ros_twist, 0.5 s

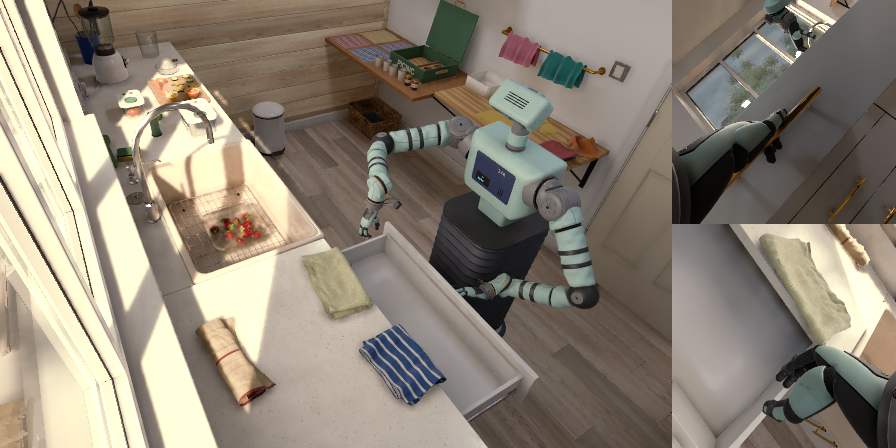R 516 -111 952, -42 -7 -91, 89 14 -42, 28, tips 13 19 105, 18 59 105, 3 60 105. L 325 191 759, 71 -12 -70, -69 12 -72, 0, tips 53 -81 67, 19 -65 85, 4 -55 83. Base. Camera 1273 835 2063, -39 -63 -67, -87 49 6

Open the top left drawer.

right_twist: {linear: {x: -0.001, y: 0.000, z: 0.000}, angular: {x: 0.00, y: 0.00, z: 0.00}}
right_gripper: {position: 0.028}
right_thumb: {thumb_x: 0.000, thumb_y: 0.000, thumb_z: 0.000}
right_index: {index_x: 0.000, index_y: 0.000, index_z: 0.000}
right_middle: {middle_x: 0.000, middle_y: 0.000, middle_z: 0.000}
left_twist: {linear: {x: -0.025, y: 0.001, z: 0.000}, angular: {x: 0.00, y: 0.00, z: 0.00}}
left_gripper: {position: 0.000}
left_thumb: {thumb_x: 0.000, thumb_y: 0.000, thumb_z: 0.000}
left_index: {index_x: 0.000, index_y: 0.000, index_z: 0.000}
left_middle: {middle_x: 0.000, middle_y: 0.000, middle_z: 0.000}
cmd_vel: {linear: {x: 0.000, y: 0.000}, angular: {z: 0.000}}
